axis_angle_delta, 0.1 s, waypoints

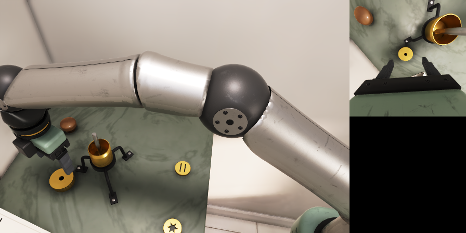R 720 -66 965, -1 0 -100, -93 36 1, 78. Camera 405 208 1492, 9 -65 -75, -99 -17 2

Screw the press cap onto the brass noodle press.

position: 0.9 0.3 -4.2; rotation: 0.01 -0.03 1.00 14.9
